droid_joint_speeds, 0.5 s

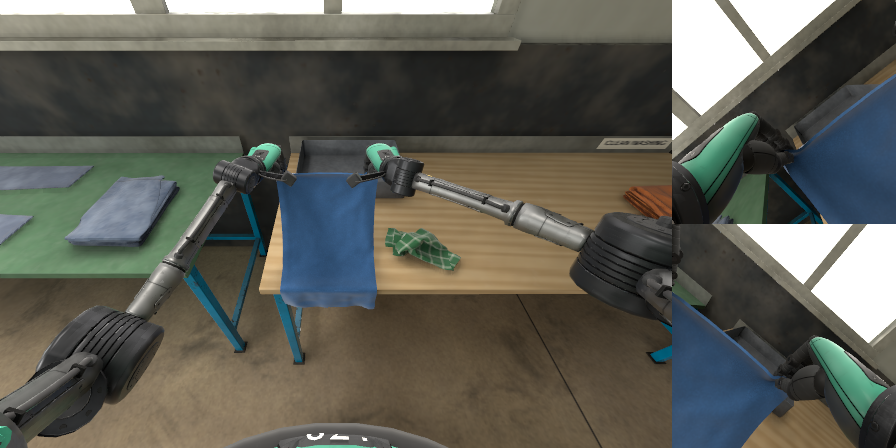R joints 67 30 -82 73 7 -34 73, 700 -92 293, 52 8 -85, 83 17 53, 0, tips 15 42 124, 22 52 126, 3 49 125, -13 47 122, -28 49 109. L joints 37 16 -24 75 13 -36 15, 700 154 294, 52 -9 -85, -84 14 -53, 0, tips 16 -43 125, 21 -55 127, 4 -51 127, -13 -47 122, -28 -49 109. Torso joints 440. Base. Head 0 45. Camera 83 0 702, 71 0 -71, 0 -100 0

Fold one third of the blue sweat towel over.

[0.00, -0.03, -0.01, -0.05, 0.01, 0.03, -0.01, 1.00, 0.000, 0.000, 0.000, 0.000, 0.000, 0.000, 0.000, 0.000, 0.000, 0.000, 0.000, 0.000, 0.000, 0.000, 0.000, 0.02, -0.01, -0.01, -0.05, 0.01, 0.02, -0.01, 1.00, 0.000, 0.000, 0.000, 0.000, 0.000, 0.000, 0.000, 0.000, 0.000, 0.000, 0.000, 0.000, 0.000, 0.000, 0.000, 0.000, 0.050, 0.000, 0.001, 0.00, 0.00]
